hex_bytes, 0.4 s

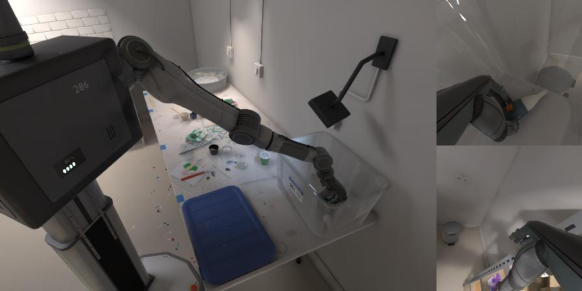R -212 219 -44, 0 100 0, 91 0 -41, 114, tips 18 -13 147, 25 124 148, 5 125 149, -15 125 145, -33 123 122. L 403 871 666, -27 96 -8, -95 -25 19, 33, tips 18 -31 148, 25 -81 149, 5 -81 148, -15 -80 144, -34 -78 130. Camera 903, -4 60 80, 100 7 0

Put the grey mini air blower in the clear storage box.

8027FD7FE8008008010008008008008008008008008008008008008008008008008037F9803800800801AB47FE82A8038017D58017FF7D88017FF7CE80D8027DA800
